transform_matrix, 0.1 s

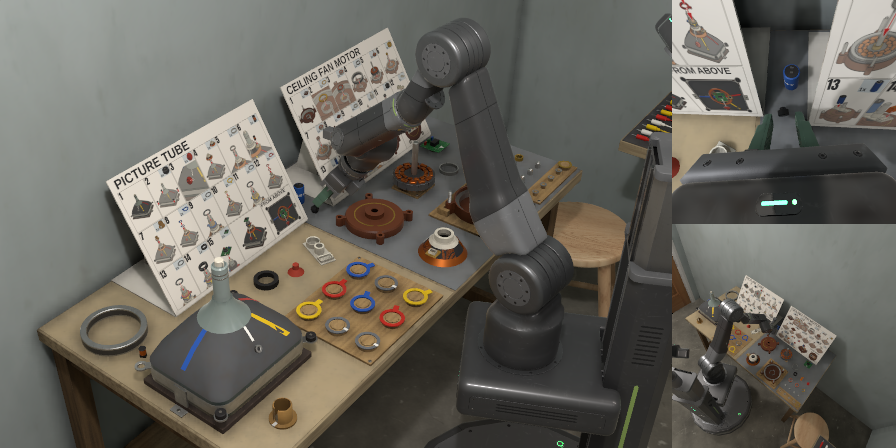R 524 -322 44, 55 -19 -82, -33 -94 0, 32. Base. Camera 152 1361 1198, 16 -80 -58, -98 -20 0
matrix: 0.769 -0.329 0.548 0.524 -0.271 -0.944 -0.187 -0.322 0.579 -0.004 -0.815 0.044; gripper: 0.032
base: 0.000 0.000 0.000

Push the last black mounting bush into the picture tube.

matrix: 0.755 -0.279 0.593 0.524 -0.226 -0.960 -0.163 -0.321 0.615 -0.011 -0.788 0.040
